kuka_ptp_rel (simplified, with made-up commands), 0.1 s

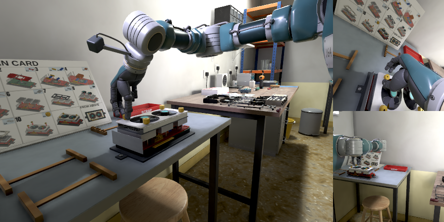R joints 85 17 -91 101 49 -99 106, 550 42 100, 1 0 -100, 92 -40 1, 29, tips 14 24 124, 23 69 126, 6 68 125, -10 40 65, -22 40 59. Torso joints 595. Base. Camera 206 418 213, 47 -86 -22, -88 -47 -3

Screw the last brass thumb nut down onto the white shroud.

PTP_REL {A1 -0.52, A2 3.18, A3 -0.30, A4 1.41, A5 0.01, A6 7.55, A7 -9.10}
GRIP(27.5)
SET_index({index_x 0.1, index_y -0.9, index_z -1.0})
SET_torso({t1 5.6})
